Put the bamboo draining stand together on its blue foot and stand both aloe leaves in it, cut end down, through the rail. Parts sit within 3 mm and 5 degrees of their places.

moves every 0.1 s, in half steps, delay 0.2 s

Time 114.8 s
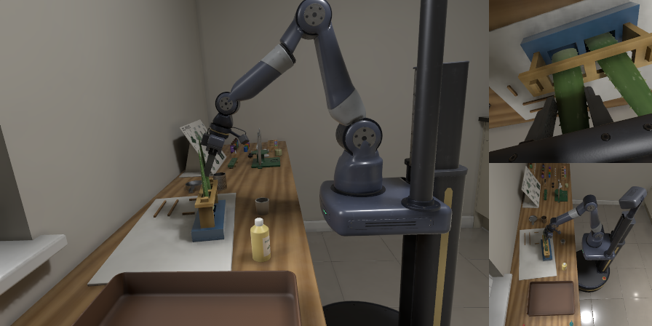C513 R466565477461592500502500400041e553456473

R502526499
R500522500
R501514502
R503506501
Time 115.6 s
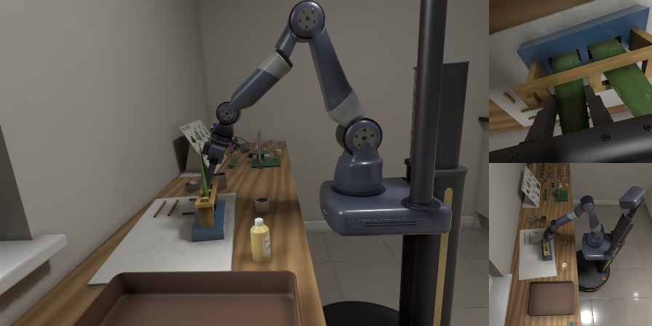C513 R466572477462592500502500400041e549458473

hold
hold
hold
R507498500
R522498500
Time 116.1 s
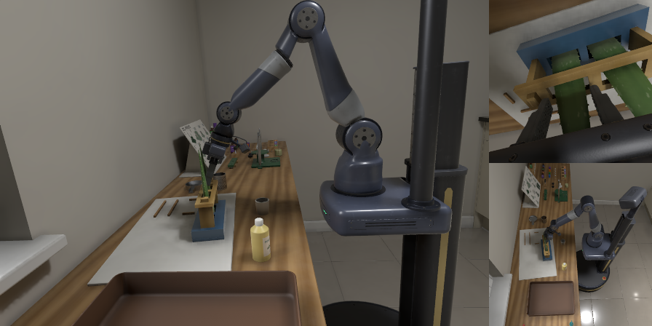C513 R466572477461592499502500400056e549458473

R539494500
R554488502
R569482502500500500514
R580476501
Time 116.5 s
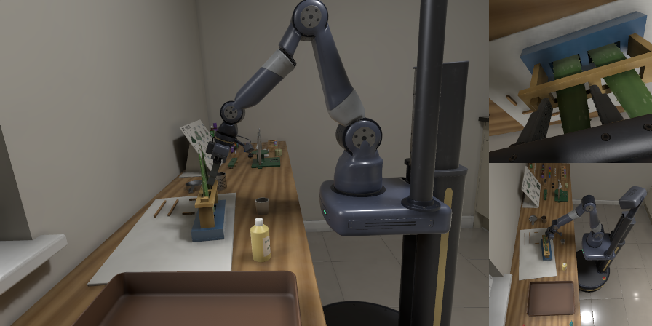C513 R470571477461592499502500400056e552457473

R583472502
R580470501
R569474502
R554478502
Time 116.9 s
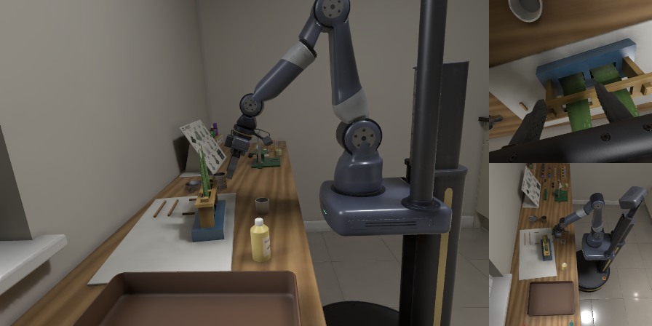C513 R486566477461592499502500400070e568452472

R536486503
R516494502
hold
hold
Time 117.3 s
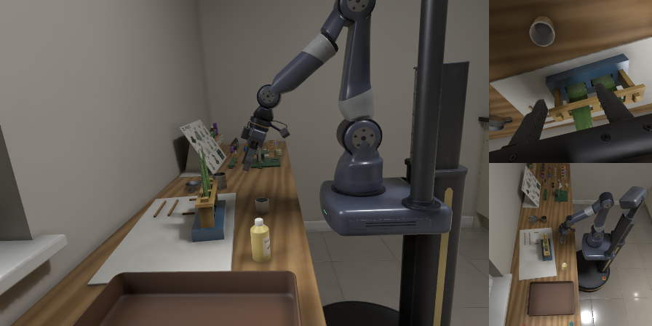C513 R498562477461592499502500400070e582450471

hold
hold
hold
R498500501
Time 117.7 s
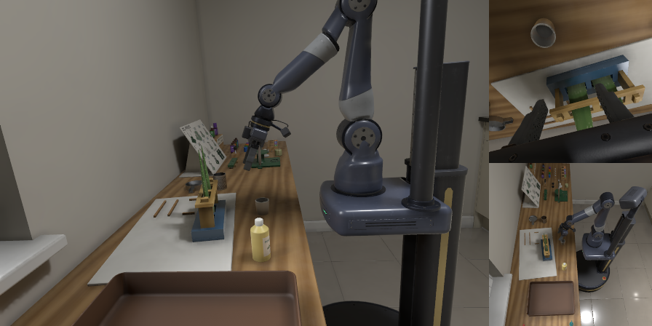C513 R499562477461592499502500400070e583450470

hold
R500500500
hold
hold
hold
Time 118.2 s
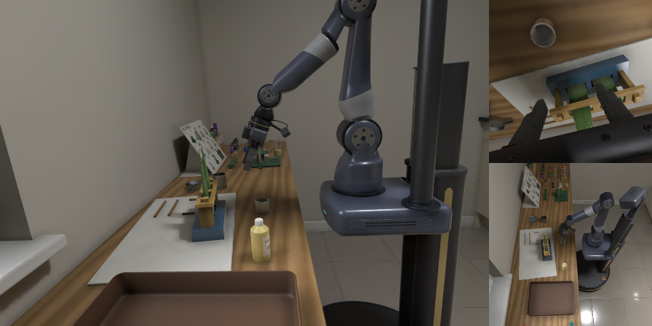C513 R498562477461592499502500400070e583450470

hold
hold
hold
hold
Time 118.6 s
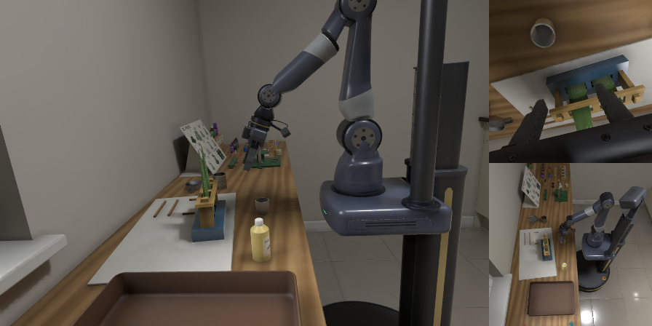C513 R498562477461592499502500400070e583450470

hold
hold
hold
hold
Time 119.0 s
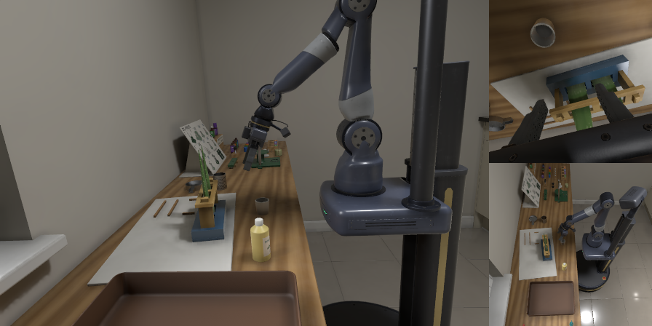C513 R498562477461592499502500400070e583450470

done
